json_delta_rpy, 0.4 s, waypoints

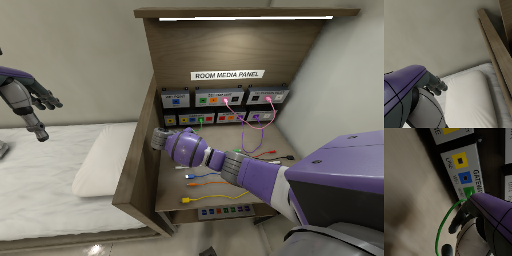R 483 -230 846, -35 -54 -77, 80 -60 5, 10, tips 17 29 106, 18 65 107, 6 43 74, -10 40 66. L 468 152 1187, 0 0 -100, -100 0 0, 96, tips 15 12 123, 21 -106 124, 4 -106 125, -13 -107 122. Base. Head -27 46. Camera 130 -36 1376, 62 -31 -72, -45 -89 0

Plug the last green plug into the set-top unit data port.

{"right": {"position": {"x": 8.8, "y": -7.6, "z": 6.3}, "rotation": {"roll": 1.0, "pitch": -1.0, "yaw": 1.9}, "grip": 0.16, "thumb": {"thumb_x": 0.1, "thumb_y": -3.3, "thumb_z": 0.1}, "index": {"index_x": 0.0, "index_y": 3.2, "index_z": 0.1}, "middle": {"middle_x": 0.0, "middle_y": 0.0, "middle_z": 0.2}, "ring": {"ring_x": 0.0, "ring_y": 0.0, "ring_z": 0.2}}, "left": {"position": {"x": 0.1, "y": 0.2, "z": 0.1}}, "base": {"forward": 0.2, "left": -0.1, "turn_left": 0.0}}
